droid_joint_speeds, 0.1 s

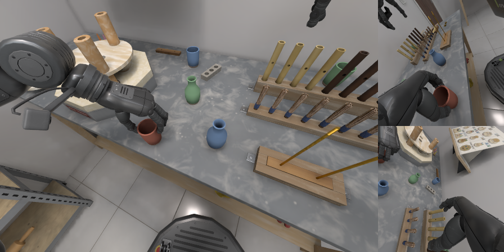R joints 152 49 -91 101 104 -79 7, 535 -177 259, 18 -18 -97, 70 71 0, 83, tips 15 -3 124, 24 96 126, 7 96 126, -10 40 66, -21 39 60. L joints 125 71 -88 127 115 -64 -19, 422 180 63, 0 0 -100, -27 96 0, 45, tips 15 -16 124, 24 -76 125, 6 -76 125, -10 -40 63, -21 -39 56. Torso joints 80. Base. Camera 251 17 359, 54 15 -83, 18 -98 -7

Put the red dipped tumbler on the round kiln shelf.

[0.00, 0.00, 0.00, 0.00, 0.00, 0.00, 0.00, 0.13, 0.000, 0.000, 0.000, 0.000, 0.000, 0.000, 0.000, 0.000, 0.000, 0.000, 0.000, 0.000, 0.000, 0.000, 0.000, 0.12, 0.09, 0.16, -0.20, 0.24, -0.30, -0.13, 0.68, 0.000, 0.000, 0.000, 0.000, 0.000, 0.000, 0.000, 0.000, 0.000, 0.001, 0.001, -0.014, -0.003, 0.000, -0.009, 0.000, 0.000, 0.000, 0.00]
